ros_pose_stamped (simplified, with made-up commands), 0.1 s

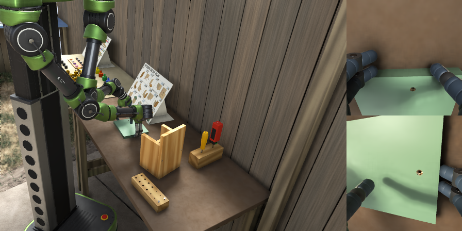R 245 320 885, -26 22 -94, 73 -60 -34, 83, tips 0 -49 145, 12 52 146, -12 51 146. L 122 421 870, 5 -5 -100, 73 68 1, 70, tips 0 44 145, 12 -43 146, -12 -43 147. Base. Camera 889 -960 1781, -27 84 -48, 93 36 11
right_pose: {position: {x: 0.2449, y: 0.3197, z: 0.8851}, orientation: {x: -0.891, y: -0.420, z: 0.072, w: 0.155}}
right_gripper: {position: 0.0831}
right_thumb: {thumb_x: 0.0000, thumb_y: -0.0488, thumb_z: 0.1452}
right_index: {index_x: 0.0115, index_y: 0.0515, index_z: 0.1460}
right_middle: {middle_x: -0.0115, middle_y: 0.0514, middle_z: 0.1458}
left_pose: {position: {x: 0.1225, y: 0.4212, z: 0.8701}, orientation: {x: 0.400, y: 0.916, z: -0.012, w: 0.034}}
left_gripper: {position: 0.0695}
left_thumb: {thumb_x: 0.0000, thumb_y: 0.0437, thumb_z: 0.1452}
left_index: {index_x: 0.0115, index_y: -0.0428, index_z: 0.1464}
left_middle: {middle_x: -0.0115, middle_y: -0.0430, middle_z: 0.1468}
base: {forward: 0.0000, left: 0.0000, turn_left: 0.000}

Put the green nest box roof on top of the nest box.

right_pose: {position: {x: 0.2423, y: 0.3211, z: 0.8851}, orientation: {x: -0.891, y: -0.421, z: 0.073, w: 0.158}}
right_gripper: {position: 0.0693}
right_thumb: {thumb_x: 0.0000, thumb_y: -0.0488, thumb_z: 0.1451}
right_index: {index_x: 0.0115, index_y: 0.0474, index_z: 0.1471}
right_middle: {middle_x: -0.0115, middle_y: 0.0469, middle_z: 0.1461}
left_pose: {position: {x: 0.1259, y: 0.4178, z: 0.8704}, orientation: {x: 0.401, y: 0.915, z: -0.012, w: 0.035}}
left_gripper: {position: 0.0699}
left_thumb: {thumb_x: 0.0000, thumb_y: 0.0439, thumb_z: 0.1452}
left_index: {index_x: 0.0115, index_y: -0.0431, index_z: 0.1465}
left_middle: {middle_x: -0.0115, middle_y: -0.0433, middle_z: 0.1469}
base: {forward: -0.0001, left: -0.0001, turn_left: 0.000}
